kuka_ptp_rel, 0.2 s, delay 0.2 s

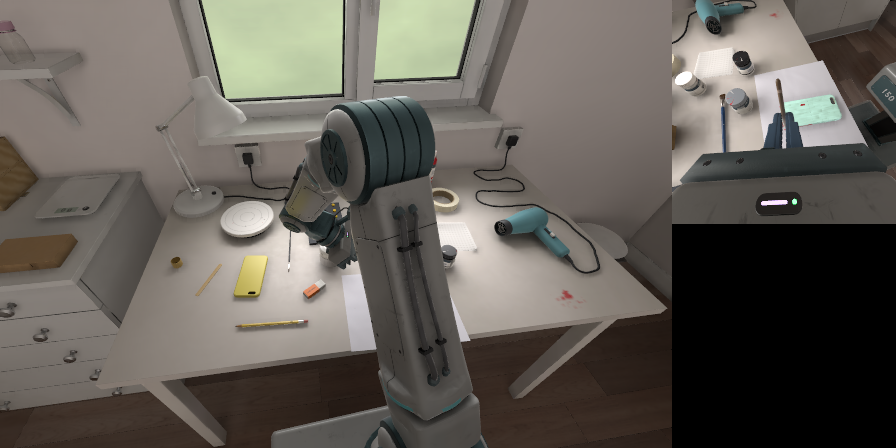R joints -9 29 7 115 -45 75 -31, 453 -48 863, -21 -73 -65, -96 27 0, 5. Torso joints 403. Base. Head -11 42. Camera 5 134 1421, 72 -14 -67, -20 -98 0

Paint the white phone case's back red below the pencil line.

PTP_REL {A1 0.45, A2 0.82, A3 -0.43, A4 -1.63, A5 1.67, A6 1.30, A7 0.41}
GRIP(0.4)
